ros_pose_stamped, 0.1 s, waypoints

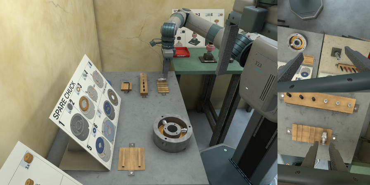R 386 -412 58, 0 0 -100, -31 -95 0, 33. L 527 219 414, 0 0 -100, 0 100 0, 128. Base. Camera 846 473 648, -25 -76 -59, -95 32 0
right_pose: {position: {x: 0.3863, y: -0.4122, z: 0.0585}, orientation: {x: -0.988, y: 0.155, z: 0.001, w: 0.000}}
right_gripper: {position: 0.0331}
left_pose: {position: {x: 0.5271, y: 0.2193, z: 0.4142}, orientation: {x: 0.001, y: -1.000, z: -0.001, w: 0.001}}
left_gripper: {position: 0.1280}
base: {forward: 0.0000, left: 0.0000, turn_left: 0.000}

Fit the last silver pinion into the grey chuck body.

right_pose: {position: {x: 0.3858, y: -0.4111, z: 0.0334}, orientation: {x: -0.989, y: 0.148, z: 0.000, w: -0.001}}
left_pose: {position: {x: 0.5271, y: 0.2196, z: 0.4142}, orientation: {x: 0.001, y: -1.000, z: 0.000, w: 0.000}}
base: {forward: 0.0003, left: -0.0002, turn_left: 0.000}
